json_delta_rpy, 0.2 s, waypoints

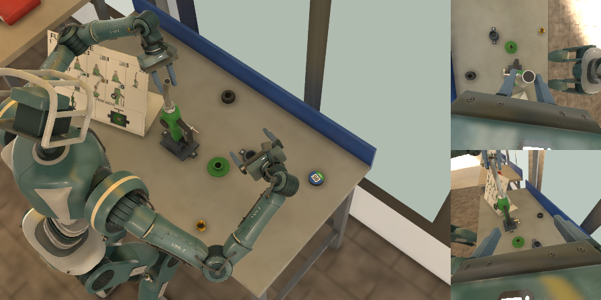R 451 -337 327, 32 89 -33, 94 -27 19, 110. L 431 -20 375, -19 -39 -90, -97 24 10, 38. Base. Camera -205 -977 1826, 34 39 -86, 66 -75 -8

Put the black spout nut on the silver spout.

{"right": {"position": {"x": 1.4, "y": 1.6, "z": -1.2}, "rotation": {"roll": -0.1, "pitch": 0.2, "yaw": -0.5}}, "left": {"position": {"x": 0.3, "y": 0.2, "z": 1.8}, "rotation": {"roll": -0.1, "pitch": 0.0, "yaw": 0.0}, "grip": 0.36}, "base": {"forward": -0.1, "left": -0.2, "turn_left": 0.0}}
